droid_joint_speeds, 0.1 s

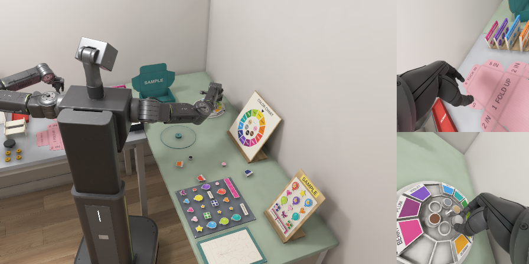R joints 49 48 -36 48 57 -51 0, 630 -514 29, -1 0 -100, 98 -20 -1, 9, tips 13 23 104, 13 52 105, 5 38 53, -8 36 47, -19 35 43. L joints 98 92 -95 137 64 -67 50, 416 322 197, 0 0 -100, -100 0 0, 23, tips 12 -14 105, 12 -64 106, 5 -36 62, -9 -34 55, -18 -33 50. Torso joints 727. Base. Camera -1146 -436 1265, 77 0 -64, 4 -100 5

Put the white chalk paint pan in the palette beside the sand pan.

[-0.36, 0.23, -0.12, 0.72, -0.65, 0.40, 0.68, 1.00, 0.000, 0.000, 0.000, 0.000, 0.000, 0.000, 0.000, 0.000, 0.000, 0.000, 0.000, 0.000, 0.000, 0.000, 0.000, 0.00, 0.00, 0.00, 0.01, 0.00, 0.00, 0.00, 0.71, 0.000, 0.000, 0.000, 0.000, 0.000, 0.000, 0.000, 0.000, 0.000, 0.000, 0.000, 0.000, 0.000, 0.000, 0.000, 0.000, 0.000, 0.000, 0.00]
